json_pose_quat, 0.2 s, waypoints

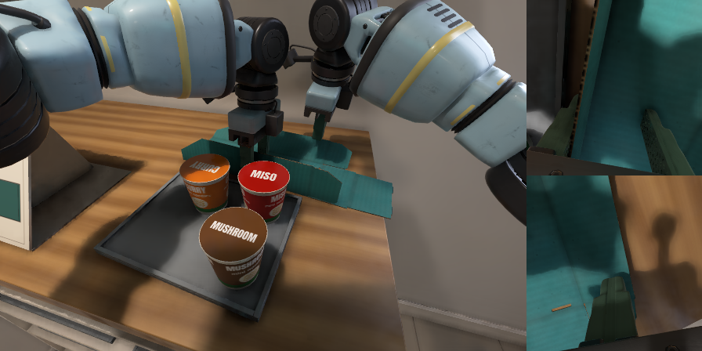R 689 -90 932, 22 -1 -98, 90 -37 21, 0. L 614 38 896, -7 3 -100, 93 -37 -7, 55. Base. Head 3 38. Camera 244 4 1160, 79 4 -61, 5 -100 0
{"right": {"position": [0.689, -0.090, 0.932], "rotation": [0.066, 0.824, 0.556, 0.088], "gripper": 0.000}, "left": {"position": [0.614, 0.038, 0.896], "rotation": [0.030, -0.828, -0.560, 0.022], "gripper": 0.055}, "base": [0.000, 0.000, 0.000], "head": [0.050, 0.664]}

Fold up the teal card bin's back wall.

{"right": {"position": [0.722, -0.102, 0.925], "rotation": [0.082, 0.822, 0.557, 0.089]}, "left": {"position": [0.614, 0.040, 0.874], "rotation": [0.051, -0.827, -0.559, 0.035], "gripper": 0.056}}
